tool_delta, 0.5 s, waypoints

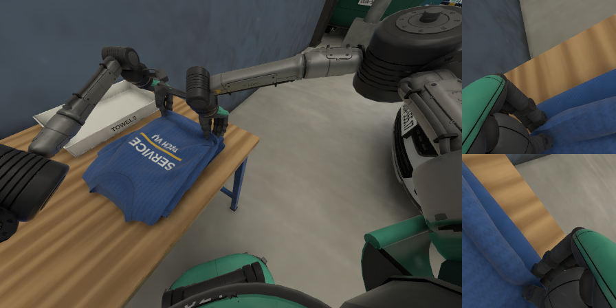R -56 375 380, -4 99 -13, 26 14 96, 1, tips 19 35 124, 21 53 126, 3 49 126, -13 47 122, -28 49 109. L -228 374 496, -6 99 -13, -36 -14 -92, 3, tips 14 -33 124, 22 -51 126, 4 -51 126, -13 -48 122, -28 -49 110. Base. Head -15 42. Camera 447, 3 78 62, 100 -4 0

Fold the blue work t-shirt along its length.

R499507501500500500499t503541478i497472485m502486492r500499499l500500500 L501494502500500500497t507456476i496527485m502514492r500501499l500499500 B500500500
